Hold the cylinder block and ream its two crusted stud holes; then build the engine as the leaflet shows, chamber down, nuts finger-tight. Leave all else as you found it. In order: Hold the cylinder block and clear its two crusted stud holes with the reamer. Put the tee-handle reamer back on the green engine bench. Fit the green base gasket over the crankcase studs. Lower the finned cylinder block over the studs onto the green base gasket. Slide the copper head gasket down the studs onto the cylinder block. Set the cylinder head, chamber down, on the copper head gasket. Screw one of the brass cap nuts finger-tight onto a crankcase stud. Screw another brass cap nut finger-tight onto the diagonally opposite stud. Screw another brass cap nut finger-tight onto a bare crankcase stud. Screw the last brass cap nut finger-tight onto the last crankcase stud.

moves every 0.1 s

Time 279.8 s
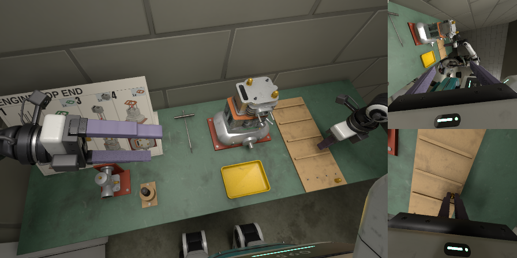C564 R625674318501600500594499535013e667580262 L482595287593534512534406506110e402583206

hold
hold
hold
R500490500
R500478500500499500500
R497466501500493500500
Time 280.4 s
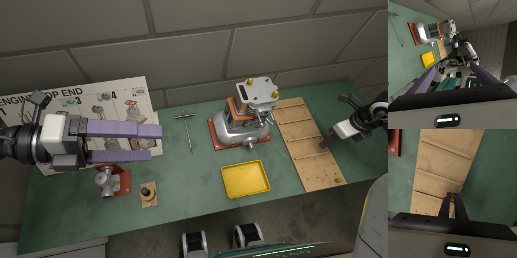C564 R625669318501600500593499536013e667579261 L482595287593534512534406506110e402583206

R493458503500487500500
R489455504500484500500
R487455505499483500500
R486455505499483500500
R485456506500483500500
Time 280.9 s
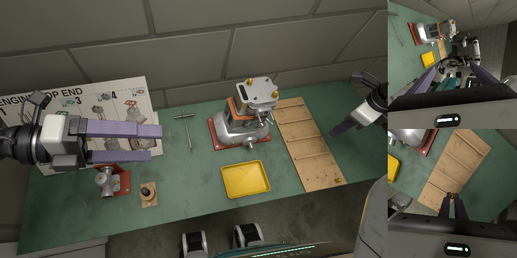C564 R619645321500600500579500561013e666574262 L482595287593534512534406506110e402583206

R484456506500482500500
R484456506499482500500e488480512
R483457507499483500500e486479513
R480458508500483500500e484480514
R477460508500483500500e481479515
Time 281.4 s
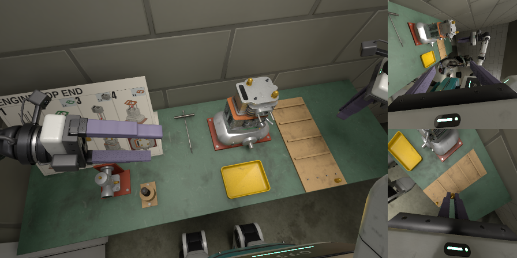C564 R610622324500600500555500584013e659564269 L482595287593534512534406506110e402582206

R474462509500483500500
R470467511500482500500
R466472513500482501500
R462478514500483501500
R459484515500483500500
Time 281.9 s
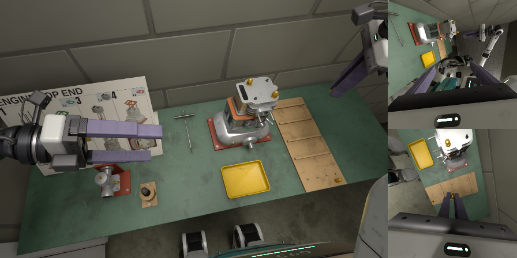C564 R593604331500600499524501597013e645554279 L482595287593534512534406506110e402582206

R457491516501483500500
R456497516501483500500
R456498517501483501500
R456498517500482501500e458495515
R457493516500482500500
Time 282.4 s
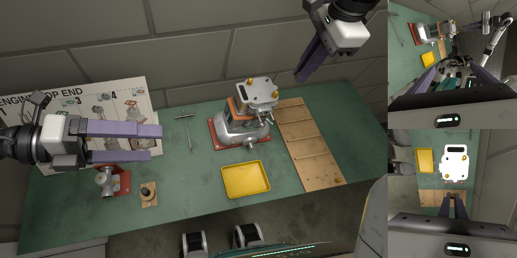C564 R569601340500600499491501600013e623551291 L482595287593534512534406506110e402582206

R459492515501483500500
R470504511501486500500
R482517507501489501500
R493521504501493501500
R498517501500494500500
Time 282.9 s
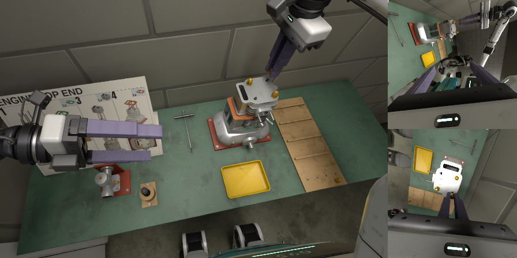C564 R555605345500600500468500595013e609553295 L482595287593534512534406506110e402582206

R500509499500477500500
R500503500500456501500
R501500500500447500500
R501500500500445500500
R500499500500445500500
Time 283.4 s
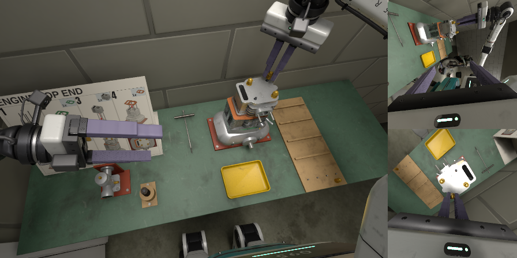C564 R555608345500600500412500547013e610557296 L482595287593534512534406506110e402582206

R500500500500445500500
R500500500500444500500e499501500
R500500500500448500500
R500499500500468500500
R500500500500488500500
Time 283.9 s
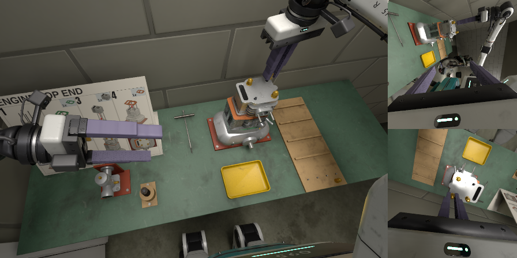C564 R555608345500600500408500461013e610558297 L482595287593534512534406506110e402583206

hold
hold
R499501500
R499503500
R499504500
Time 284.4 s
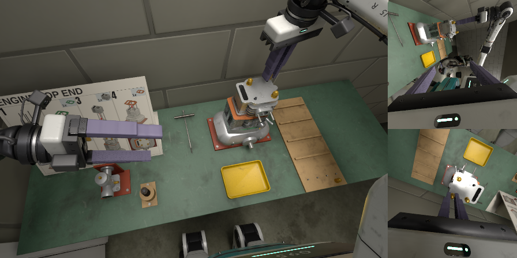C564 R555608345500600500409500459013e610558297 L482595287593534512534406506110e402583206

R500505500
R501505500
R501504500
R500503500
R500503500500504500500
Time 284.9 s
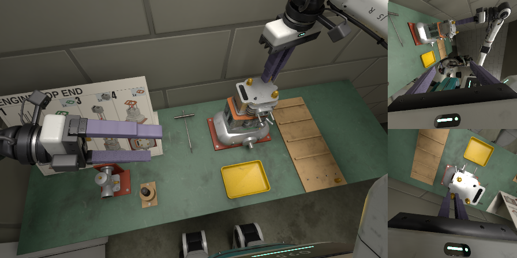C564 R555610345500600500409500459013e610559297 L482595287593534512534406506110e402583206

R500502501500522500500
R500502501500542500500
R500502501500552500500
R500502500500554500500
R500502500500554499500
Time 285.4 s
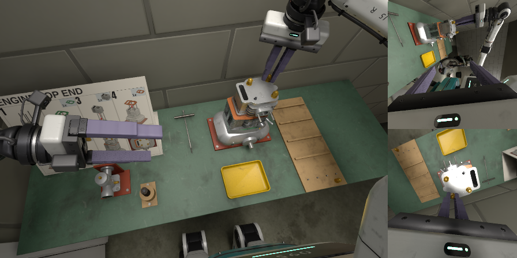C564 R555610345500600500408500539013e611558297 L482595287593534512534406506110e402583206

R500502500500554500500e500493498
R500502500500555500500
R500502500500555500500
R499502500500554500500
R499502501500554500500
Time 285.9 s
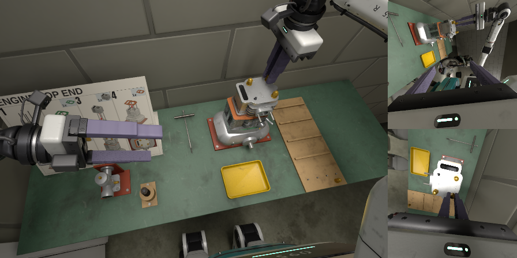C564 R555610345500600500484500599013e611555296 L482595287593534512534406506110e402582206

R499502501500554500500
R499502501500554500500e499493497
R499502501500554500500
R499502501500554500500
R499502501500554500500
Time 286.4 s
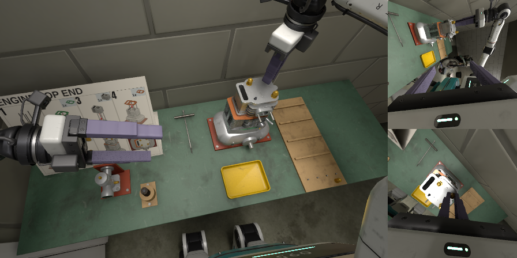C564 R555610345500600500575500566013e610552294 L482595286593534512534406506110e402582206

R499502501499554500500
R499502501499554500500
R499502502500554500500e496491496
R499502502500554499500
R499502502500554499500
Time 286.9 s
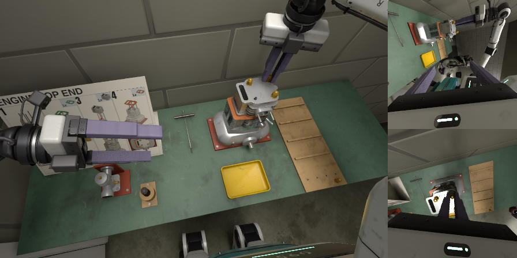C564 R555610344500600500596500472013e609549293 L482595286593534513534406506110e402583206

R500502502500554500500
R500502502500554500500
R500502502500554499500
R500502502500554499500
R500502502500554499500
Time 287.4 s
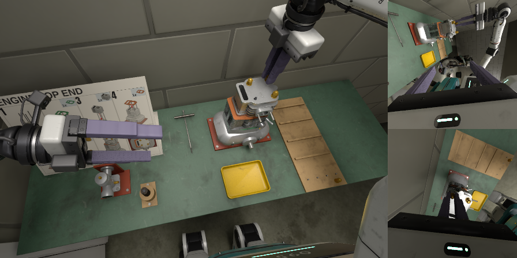C564 R555611345499600500527500404013e607545291 L482595287593534512534406506110e402583206

R500502502500554499500e494490495
R500502502500554499500
R501502502500550499500
R501502501500531499500
R500502501500511499500
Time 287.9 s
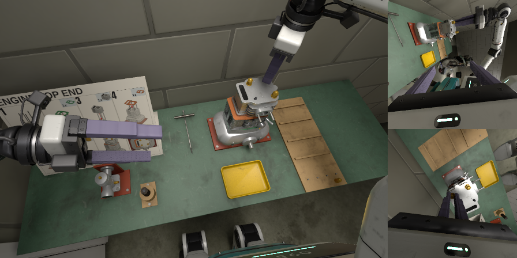C564 R555611345500600500452500412013e605541289 L482595287593534512534406506110e402582206

R500502501500502500500
hold
hold
R500500501
hold
hold
hold
R500500500
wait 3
R500500500500500500513
hold
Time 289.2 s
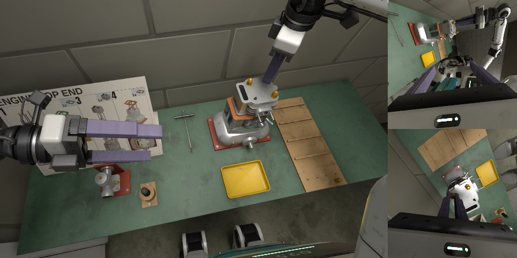C564 R555611345500600500452500413013e605541289 L482595287593534512534406506110e402582206

hold
hold
hold
R500501500500486500500
R500502501500465500500
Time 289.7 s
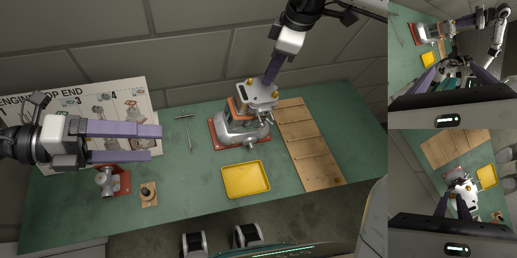C564 R555611345500600500466500406026e605541289 L482595287593534512534406506110e402582206

R501502501500451500500
R500500500500447500500
R500500500500447500500
R500500500500447500500
R500500500500447500500
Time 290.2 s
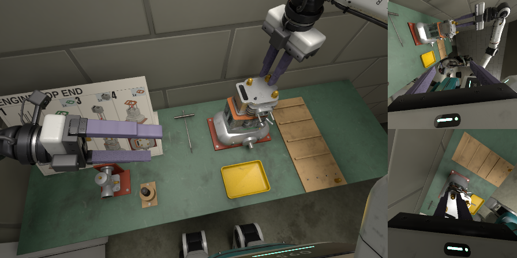C564 R555611345500600500559500420026e608546292 L482595287593534512534406506110e402582206

R500500500500447500500
R500500500500447500500e502505502
R500500500500447500500
R500500500500447501500
R500500500500447501500
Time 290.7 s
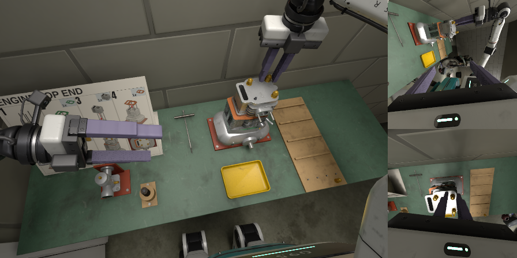C564 R555611345500600500600500506026e609550294 L482595287593534512534406506110e402582206

R500500500500447500500
R500500500500447500500
R500500500500447500500e501504501
R500500500500447500500
R500500500500447500500
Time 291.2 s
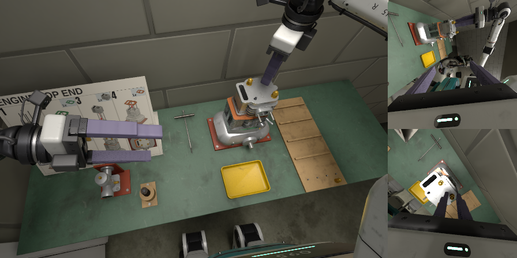C564 R555611345500600500549500587026e610553295 L482595287593534512534406506110e402582206

R500500500500447501500
R500500500500447501500
R500500500500447500500
R500500500500447500500e500502501
R500500500500447500500
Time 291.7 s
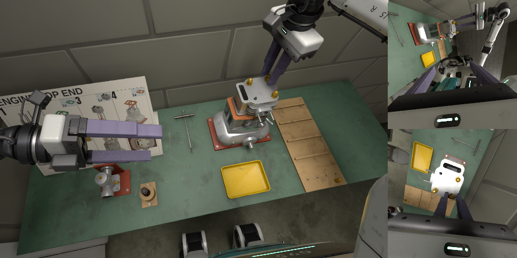C564 R555611345500600500454500589026e610556296 L482595287593534512534406506110e402582206

R500500500500447500500
R500500500500446500500 L500500500
R500500500500447500500
R499500500500447500500
R500500500500447500500
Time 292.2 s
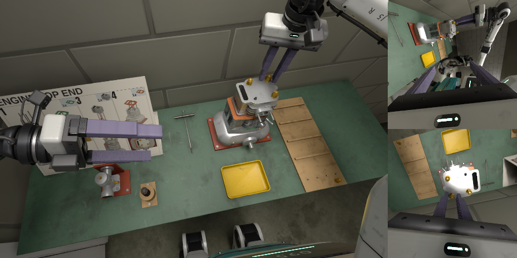C564 R555611345500600500400500509026e611559297 L482595287593534512534406506110e402582206

R500500500500447500500
R500500500500447500500e500501500
R500500500500447500500
R500500500500460500500
R500500500500482500500
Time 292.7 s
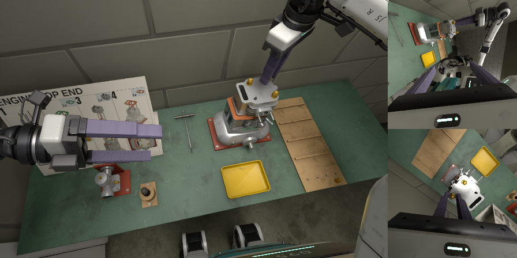C564 R555611345500600500428500431026e611560298 L482595287593534512534406506110e402582206

hold
hold
R500500500500500500474
hold
hold
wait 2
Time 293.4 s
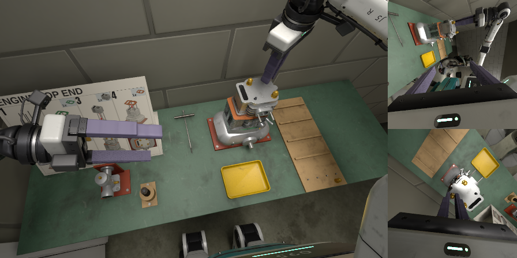C564 R555611345500600500428500430014e610560298 L482595287593534512534406506110e402582206

hold
R500500500500505500500
R500500500500525500500
R500500500500544500500
R500500500500551500500
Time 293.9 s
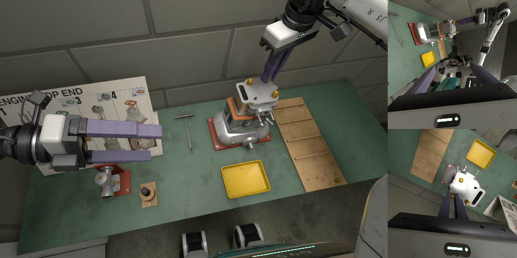C564 R555611345500600500409500459013e611560297 L482595287593534512534406506110e402582206

R500500500500552500500
R500500500500553500500e499494499
R499500500500554500500
R499500500500553500500
R499500500500553500500
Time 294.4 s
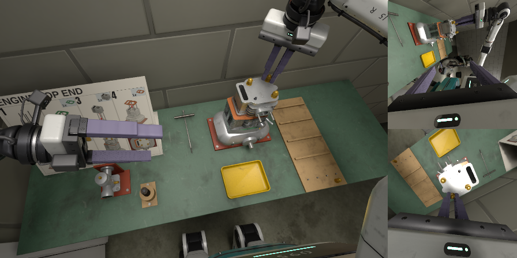C564 R555611345500600500416500554013e611558297 L482594287593534512534406506110e402582206

R498500500500553500500
R498500500500553500500e498493498
R498500500500553500500
R498500501500553500500
R498500501500553500500
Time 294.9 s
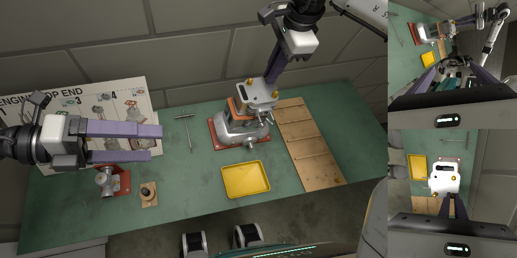C564 R556611345500600500500500600013e611555296 L482594287593534512534406506110e402582206

R497500501500553500500
R497500502500553500500
R498500502500553500500e497492497
R498500502501554500500
R498500503501554500500
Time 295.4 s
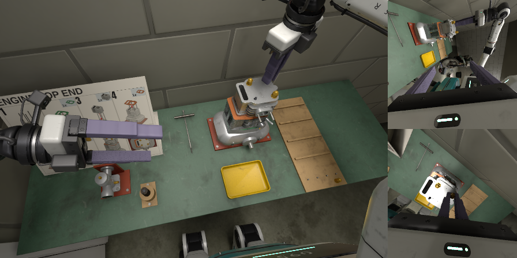C564 R555611344500600499584500554013e610552294 L482594287593534513534406506110e402582206

R498500503501553500500
R498500503501553500500
R499500503501553500500
R499500503501553500500e496491496
R499500503501553499500
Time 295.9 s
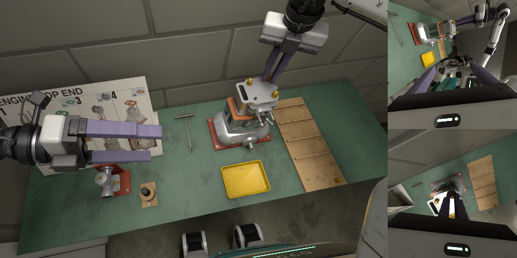C564 R555611344500600499591500459013e609548293 L482595287593534513534406506110e402582206

R500500503500554499500
R500500503500554500500
R500500503501553499500
R500500503501553499500
R501500502500553500500
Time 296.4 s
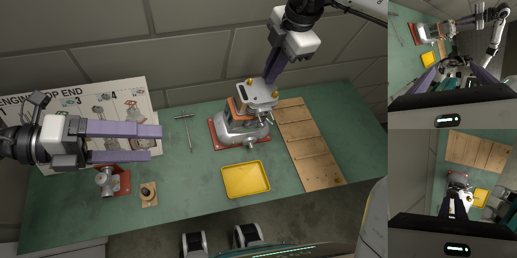C564 R555611345500600500515500401013e607545291 L482594287593534512534406506110e402582206

R501500502500553499500e494490494
R501500502500549499500
R501500501500529500500
R501500501500510499500
hold
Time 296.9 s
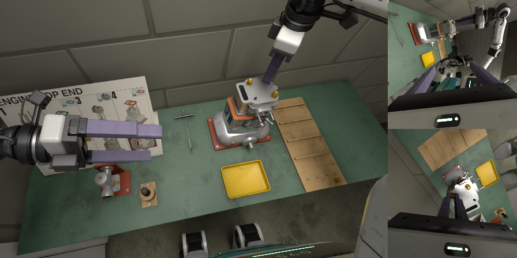C564 R555611345500600500451500413013e605542289 L482595287593534512534406506110e402582206

R501500501500500500500
hold
R501500501500500500513
hold
hold
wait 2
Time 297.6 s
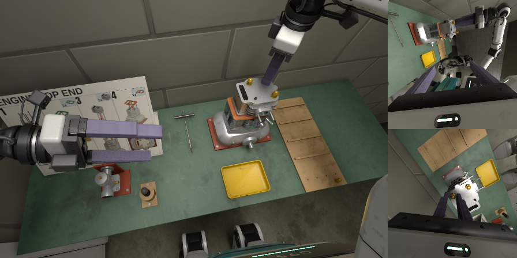C564 R555611345500600500451500413026e605542289 L482595287593534512534406506110e402582206

R500501500500499500500
R499501499500494500500
R500500500500475500500
R500500500500457500500
R500500500500449500500
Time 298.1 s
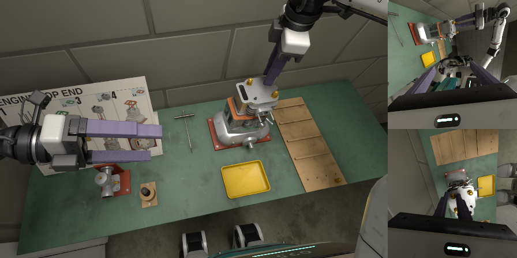C564 R555611345500600500493500400026e606543290 L482595287593534512534406506110e402582206

R500500500500447500500
R500500500500447500500
R500500500500447500500
R500500500500447500500
R500500500500447501500
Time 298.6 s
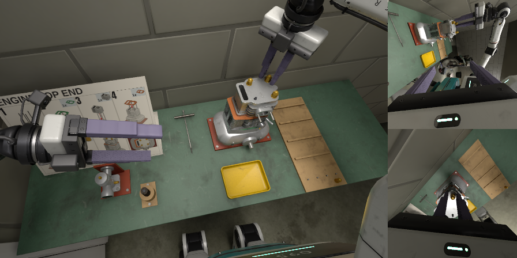C564 R555611345500600500580500440026e608548293 L482595287593534512534406506110e402582206

R500500500500447501500e502504502
R500500500500447500500
R499500500500447500500
R500501500500447500500
R500500500500447500500
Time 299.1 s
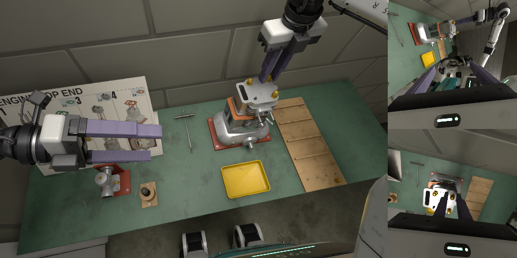C564 R555611345500600500594500535026e609551294 L482595287593534512534406506110e402582206

R500500499500446500500
R500500500500446501500
R500500500500447501500
R500500500500447500500e501503501
R500500500500447500500
